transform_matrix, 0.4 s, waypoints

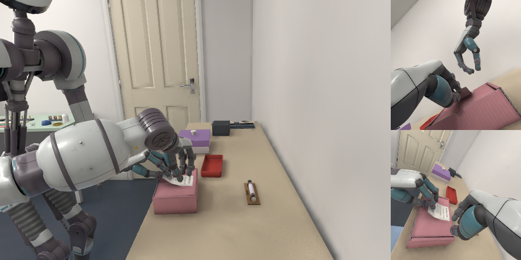R 687 -85 924, 4 17 -98, 21 96 17, 13, tips 21 41 153, 30 75 154, 6 75 154. L 596 -12 881, 80 18 -57, -56 -13 -82, 0, tips 22 -50 152, 34 -66 154, 9 -67 154. Base. Camera 932 -795 1295, -25 92 -29, 97 24 -6
right matrix: -0.977 0.210 0.036 0.687 0.213 0.962 0.169 -0.085 0.000 0.173 -0.985 0.924; gripper: 0.013; thumb: 0.021 0.041 0.153; index: 0.030 0.075 0.154; middle: 0.006 0.075 0.154
left matrix: 0.226 -0.556 0.800 0.596 -0.974 -0.129 0.185 -0.012 0.000 -0.821 -0.571 0.881; gripper: 0.000; thumb: 0.022 -0.050 0.152; index: 0.034 -0.066 0.154; middle: 0.009 -0.067 0.154
base: 0.000 0.000 0.000

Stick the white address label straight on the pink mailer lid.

right matrix: -0.977 0.210 0.037 0.686 0.213 0.962 0.169 -0.065 0.000 0.173 -0.985 0.917; index: 0.030 0.075 0.155; middle: 0.006 0.074 0.155
left matrix: 0.243 -0.555 0.796 0.597 -0.970 -0.139 0.199 -0.014 0.000 -0.820 -0.572 0.881; thumb: 0.023 -0.054 0.151; index: 0.032 -0.062 0.153; middle: 0.008 -0.062 0.152
